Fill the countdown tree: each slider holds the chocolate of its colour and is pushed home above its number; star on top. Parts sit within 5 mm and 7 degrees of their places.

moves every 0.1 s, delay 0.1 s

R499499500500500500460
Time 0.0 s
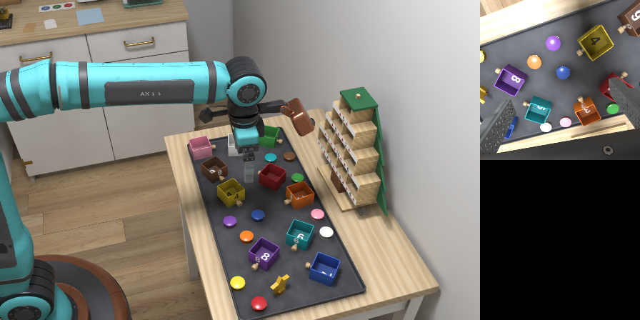C543 R500710473500600500482500598110

R498502499500500500460
R497506499500500500460
R494520498500500500460
R489538496500500500478
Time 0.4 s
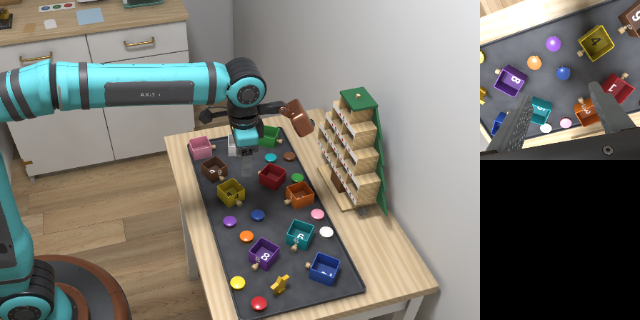C543 R499712473500600500482500598046

R484557494
R480572492
R479577492
R480576492
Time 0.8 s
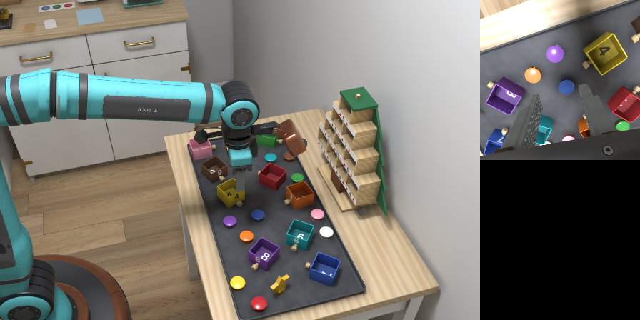C543 R495731471500600500482500598045

R483564494
R488550496
R492533498
hold
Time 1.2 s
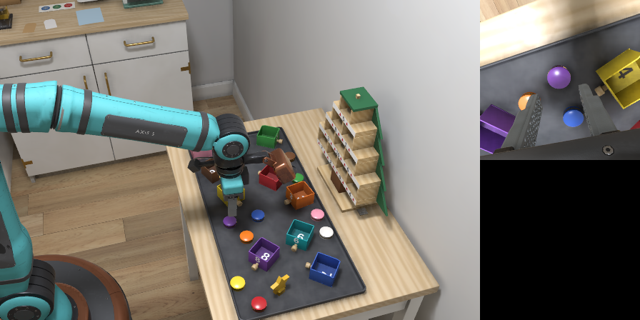C543 R491748470500600500482500598045

R498508499
hold
hold
hold
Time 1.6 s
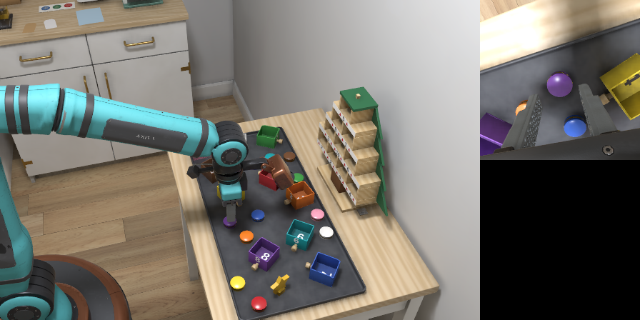C543 R490750469500600500482500598045

hold
hold
R499498500
hold
hold
R499498500
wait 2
R499506499
R499514499
R499521499
R500524499
